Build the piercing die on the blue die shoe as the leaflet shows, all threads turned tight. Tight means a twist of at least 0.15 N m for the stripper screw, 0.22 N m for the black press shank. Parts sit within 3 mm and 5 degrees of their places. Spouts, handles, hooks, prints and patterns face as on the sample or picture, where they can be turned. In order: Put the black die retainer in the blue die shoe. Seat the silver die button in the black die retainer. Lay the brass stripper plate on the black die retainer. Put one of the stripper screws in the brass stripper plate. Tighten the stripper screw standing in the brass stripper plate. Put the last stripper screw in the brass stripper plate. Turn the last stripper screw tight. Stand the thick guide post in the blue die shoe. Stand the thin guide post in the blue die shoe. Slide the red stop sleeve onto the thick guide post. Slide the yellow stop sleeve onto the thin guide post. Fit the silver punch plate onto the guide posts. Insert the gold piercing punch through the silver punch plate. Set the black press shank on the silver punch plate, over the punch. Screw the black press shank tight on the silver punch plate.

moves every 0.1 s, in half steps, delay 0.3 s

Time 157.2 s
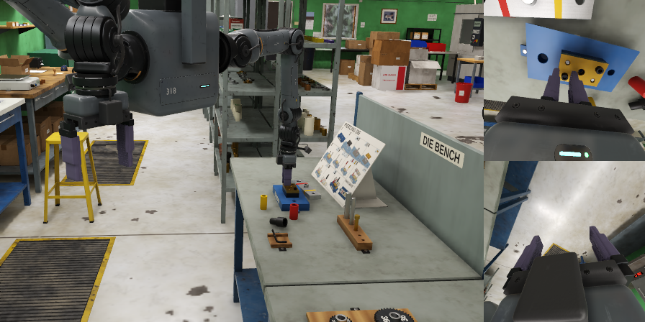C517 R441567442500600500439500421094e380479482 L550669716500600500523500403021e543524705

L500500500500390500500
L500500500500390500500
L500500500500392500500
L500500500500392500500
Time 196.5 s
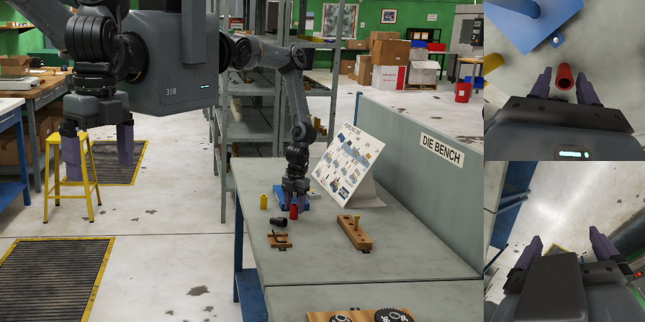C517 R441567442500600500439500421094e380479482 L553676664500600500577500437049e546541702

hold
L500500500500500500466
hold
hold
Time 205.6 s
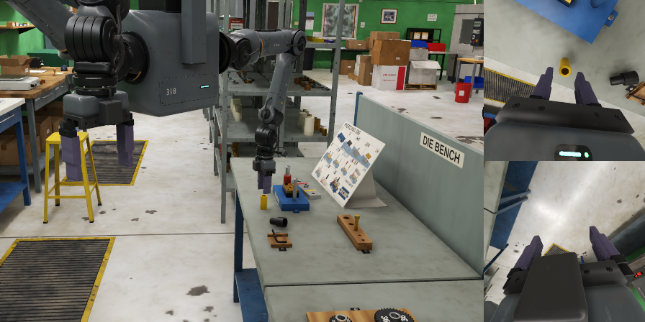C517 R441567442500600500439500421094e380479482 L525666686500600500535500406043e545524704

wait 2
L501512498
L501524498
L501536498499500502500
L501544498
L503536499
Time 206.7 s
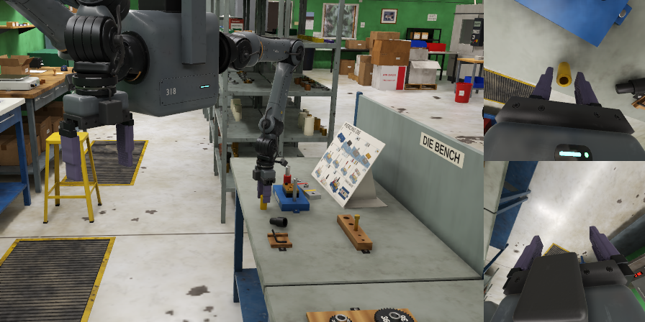C517 R441567442500600500439500421094e380479482 L525676685499600500535500406043e544534704

L500500500500500500460
L500500500500500500460
L498500499500500500460
hold
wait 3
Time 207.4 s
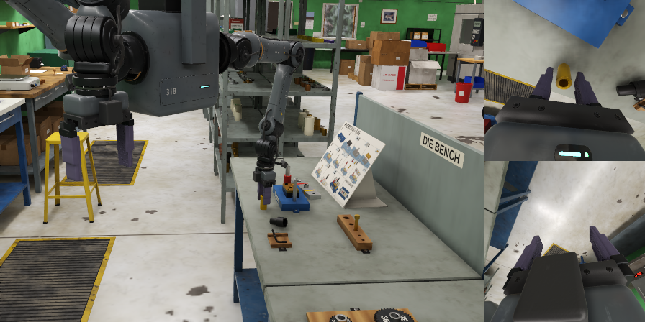C517 R441567442500600500439500421094e380479482 L525676685500600500535500406043e544535704

L500500500500500500462
hold
hold
hold
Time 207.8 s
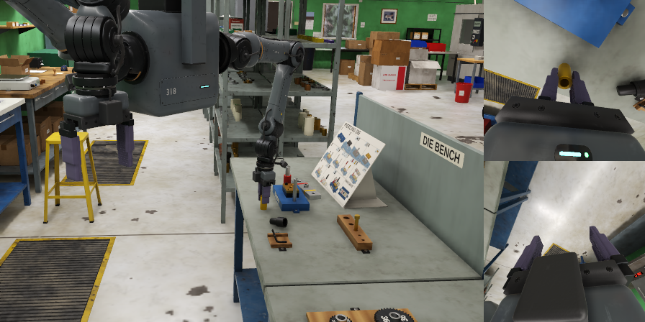C517 R441567442500600500439500421094e380479482 L525676685499600500535500406026e544535704

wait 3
L502488501500498500500
L504476501500494500500
L509460503500488500500
L518448504500480500500
L532440505500472500500
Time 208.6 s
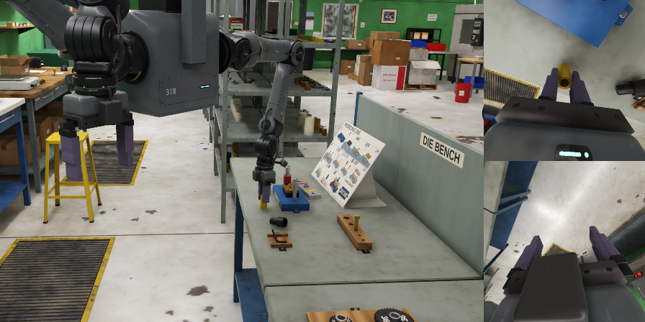C517 R441567442500600500439500421094e380479482 L525675685500600500536500407026e544534704

L545436505500466500500
L552434507500464500500
L556434508500464500500
L556434508500464500500
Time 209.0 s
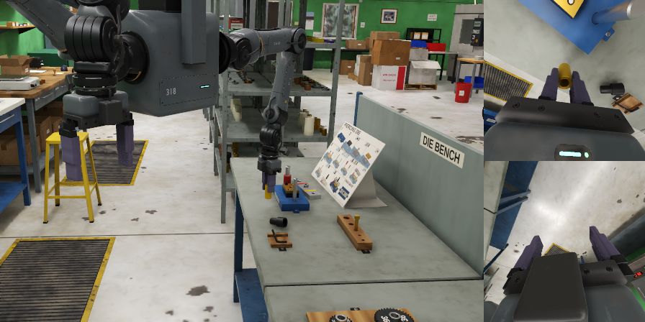C517 R441567442500600500439500421094e380479482 L531663686500600500552500415026e546522703

L555434506500464500500
L557436507500464500500
L556444508500466500500
L549468506500470500500
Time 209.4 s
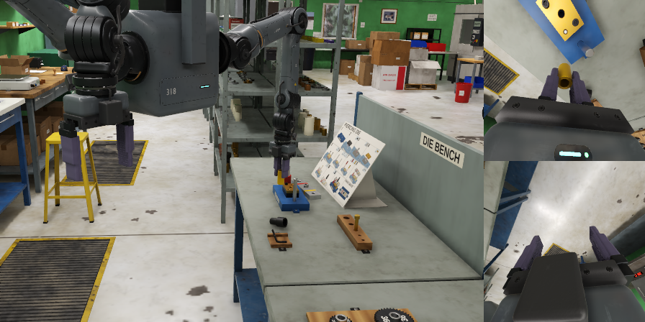C517 R441567442500600500439500421094e380479482 L543649688500600500573500432026e545506700

L539496505498474499500
L523512501498482499500
L508516501500490500500
L502510501
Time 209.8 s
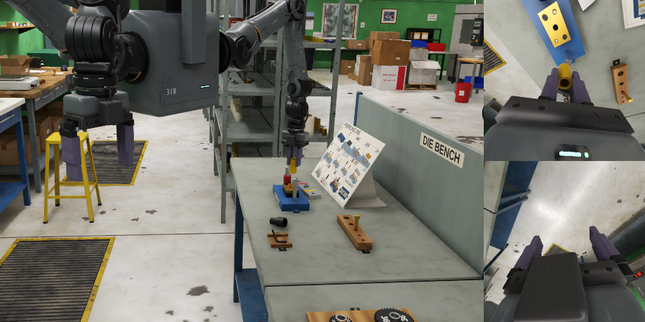C517 R441567442500600500439500421094e380479482 L554639689500600500588500452026e542495697

L500504500500498500500
hold
hold
hold
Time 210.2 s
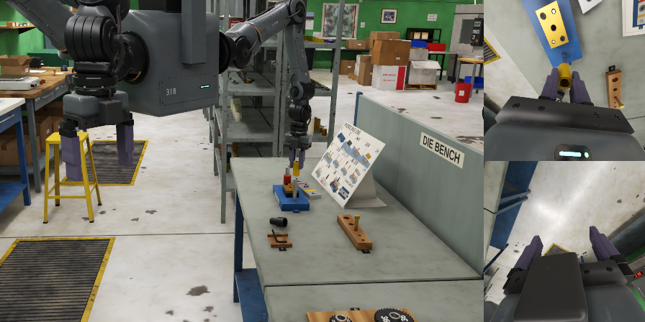C517 R441567442500600500439500421094e380479482 L556642689500600499591500458026e543498698

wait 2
L501506503
L501514503502500501500
L500516500
L498516499
L499520502
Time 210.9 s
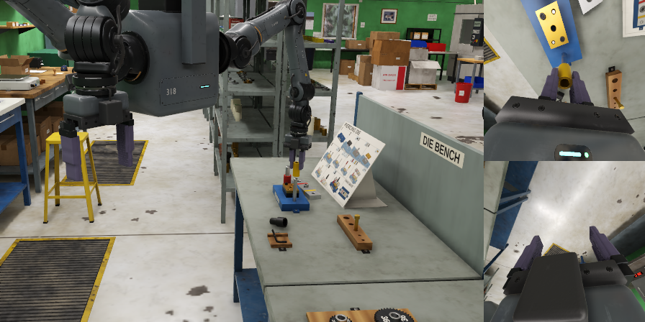C517 R441567442500600500439500421094e380479482 L556644690500600500591500459026e543500699

L499528502
L500542500
L500552500
L500556500
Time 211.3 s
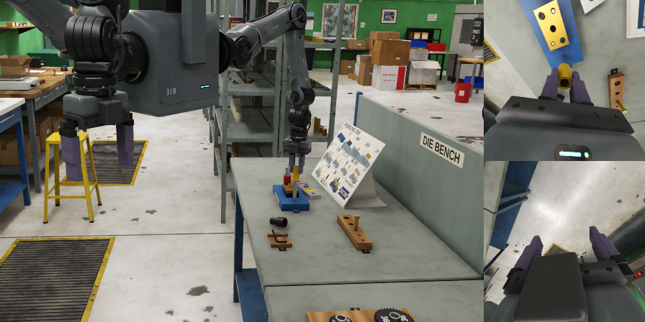C517 R441567442500600500439500421094e380479482 L556649689500600500591500459026e544505700

L500558500
L500554500
L500544500
L502530501
